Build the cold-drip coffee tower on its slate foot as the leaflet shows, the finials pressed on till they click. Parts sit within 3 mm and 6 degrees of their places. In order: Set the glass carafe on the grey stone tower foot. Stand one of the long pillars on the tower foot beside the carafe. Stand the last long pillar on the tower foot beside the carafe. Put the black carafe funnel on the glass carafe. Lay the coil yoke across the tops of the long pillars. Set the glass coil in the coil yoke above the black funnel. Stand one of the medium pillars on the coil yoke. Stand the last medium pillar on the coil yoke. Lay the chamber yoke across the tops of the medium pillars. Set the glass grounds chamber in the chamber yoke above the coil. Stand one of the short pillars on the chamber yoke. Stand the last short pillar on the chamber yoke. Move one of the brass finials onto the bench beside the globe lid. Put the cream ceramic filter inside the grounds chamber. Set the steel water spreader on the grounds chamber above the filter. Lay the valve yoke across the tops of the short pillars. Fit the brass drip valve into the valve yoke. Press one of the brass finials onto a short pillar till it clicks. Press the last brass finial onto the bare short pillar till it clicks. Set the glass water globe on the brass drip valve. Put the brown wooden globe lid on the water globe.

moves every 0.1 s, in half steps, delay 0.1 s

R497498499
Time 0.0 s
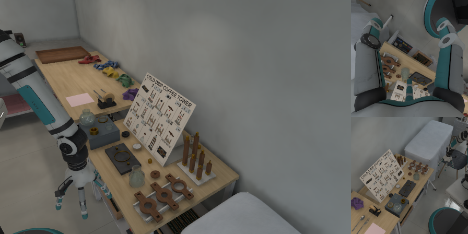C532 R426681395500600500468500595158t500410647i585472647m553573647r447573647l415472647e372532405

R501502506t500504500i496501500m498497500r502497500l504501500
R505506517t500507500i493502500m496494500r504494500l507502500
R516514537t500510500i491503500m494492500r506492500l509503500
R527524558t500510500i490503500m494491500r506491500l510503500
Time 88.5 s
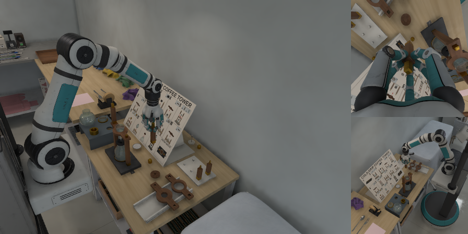C532 R477679505501600500442500581016t500481645i516496644m507512644r493512644l484495644e420561440

R403450496
R405450497i468508474m493472480r507473481
R412454496
R425464497
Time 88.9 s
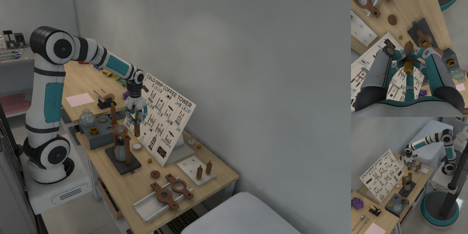C532 R457669504501600500442500581016t500481645i516496644m507512644r493512644l484495644e407555430

R451488497m494472481r506473482
R477506497
R495508498
hold
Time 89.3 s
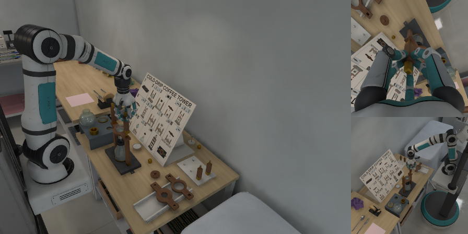C532 R445666504501600500442500581016t500481645i516495644m507512644r493512644l484495644e402553425

Rm495472481r505473483l533508472
R499498498
R499500498
R498508501498502501500
R496516502m496472482r504473483
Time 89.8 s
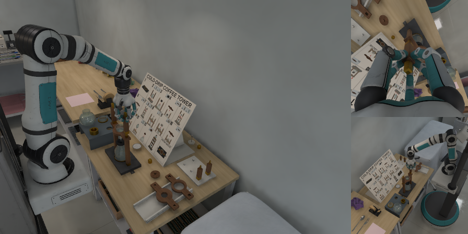C532 R445666504500600500442500581016t500481645i516495644m507512644r493512644l484495644e403553426

R496520502497502499500
R499520498
R498520496
R500516496
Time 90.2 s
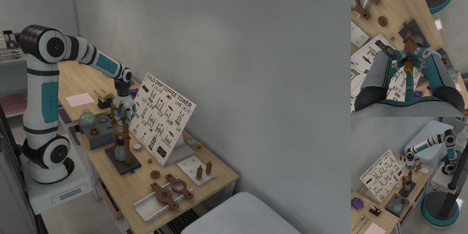C532 R444670505500600498443502582016t500481645i516495644m507512644r493512644l484495644e404554429

hold
Rt500527481m497472482r503474483l533508471
R498500496
hold
Rt500519489i477506484m497481489r503482490l524506483
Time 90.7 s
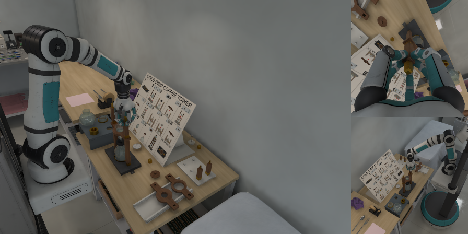C532 R444673504500600498443502582016t500481645i516495644m507512644r493512644l484495644e405554430

R499502498t500505498i494502497m500495498r500495498l506502497
Rt500499500i501500500m500501500r499500500l499500500
Rr499500500
R501500497t500500499m501500500r499500500
Rt500500499i500500499m501500500r499501500l500500499
Rt500497500i503499500m503502500r497503500l497499500
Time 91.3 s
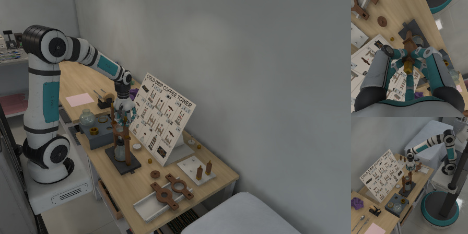C532 R445673505501600498443502582020t500478646i518495645m508514644r492514645l482495645e405554430

Rt500492500i509496501m509509501r492509501l491497501
R498496496t500486500i515494501m513514501r489513501l486495501
R498484496t500487501i515495502m511514502r489513502l486495502
R499464498t500488500i513496501m509512501r491512501l487495501
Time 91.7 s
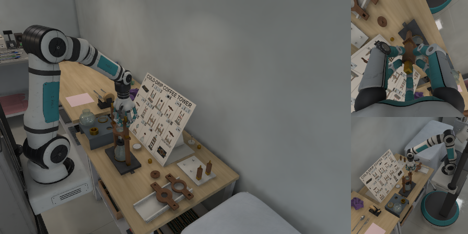C532 R444672504500600498443502582043t500468646i527491645m516523645r484523645l473491645e405554430

R501438497t500490501i512496501m507510501r492510501l488496501
R504418494t500489500i511496500m507510500r493510500l488496500
R514412483t500489500i512496500m507510500r493510500l488496500
R528432469500498500500t500488500i512496500m508510500r493510500l488496500
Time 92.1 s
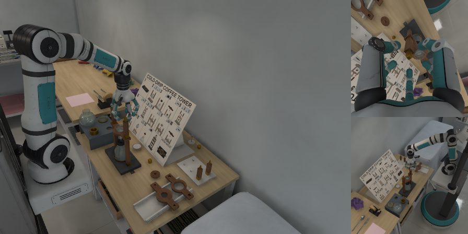C532 R445659504501600498443502582072t500455647i542486646m525535646r475535646l459486646e402553424

R545490453500496500500t500488500i512496500m508510500r492510500l488496500
R556546443500492500500t500488500i512496500m508510500r492510500l488496500
R557574441500490500500t500489500i511496500m507510500r492510500l488496500
R556578443500488500500t500489500i511496500m507510500r493510500l488496500
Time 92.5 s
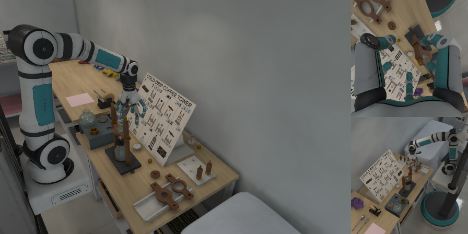C532 R455660494500600499439501580101t500440646i555482647m534547646r466547646l445482646e401552420

R555576446500488500500t500489500i511497500m507509500r493510500l489497500
R556576448500488500500t500494500i508498500
R559578449500488500500t500497500l496499500
R563578454501488497500
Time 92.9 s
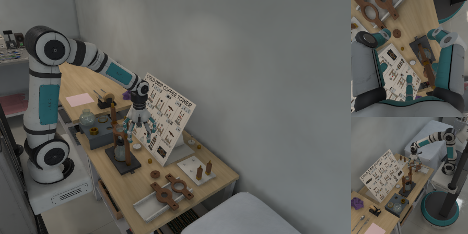C532 R467677483499600499432500574125t500429647i567479647m541556646r458557647l433479647e408554425

R564578457501488497500m500501500
R563578460501488497500
R567578463500488500500
R569576468500488500500
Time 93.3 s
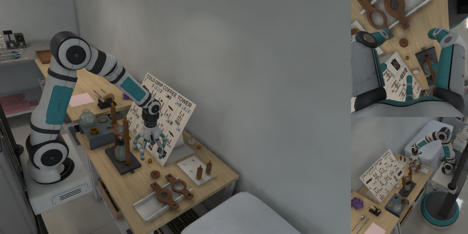C532 R481694475500600499426500567126t500429647i568478647m542557646r458558647l432478647e422558432

R571576472501488497500
R572576476501488497500
R572576480501488497500
R574576484501488497500
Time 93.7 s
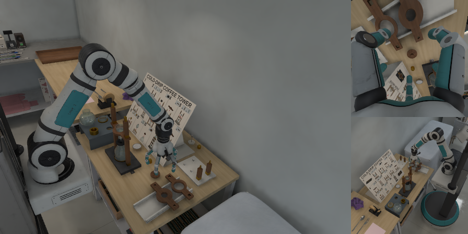C532 R497711470499600500420500560126t500429647i568478647m542557646r458558647l432478647e439568437

R574576484499488498500
R573574482500488500500
R567570484502492499500
R554560488501496497500
